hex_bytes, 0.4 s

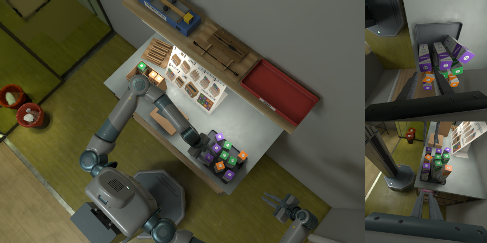R 352 1461 16, -44 82 37, 65 0 76, 16. L 71 1521 233, 40 87 -30, 59 0 80, 54. Base. Camera 1723, -5 96 28, 100 5 0

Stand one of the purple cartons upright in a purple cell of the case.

8057FF800800800800E047F57F381181280381A944800800800
